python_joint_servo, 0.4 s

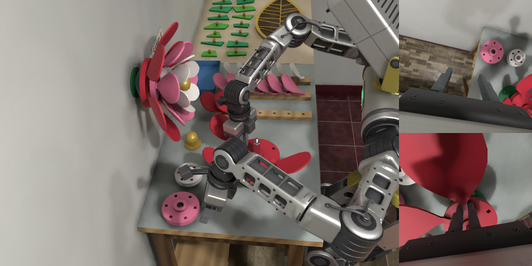R joints 109 -5 -112 70 120 -76 89, 444 80 104, -5 2 -100, -38 -92 0, 12. L joints 138 74 -123 101 -86 84 31, 459 412 212, 34 4 -94, 13 -99 0, 60. Torso joints 307. Base. Camera 209 1012 1086, 27 -67 -69, -95 -28 -10
right.servo_j([1.910, -0.087, -1.952, 1.216, 2.102, -1.333, 1.557])
right.gripper.move(0.012)
left.servo_j([2.411, 1.284, -2.148, 1.756, -1.496, 1.469, 0.549])
left.gripper.move(0.060)
torso.move(0.307)
base.move(0.000, 0.000, 0.000)

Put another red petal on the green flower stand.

right.servo_j([1.909, -0.084, -1.950, 1.216, 2.102, -1.332, 1.556])
right.gripper.move(0.027)
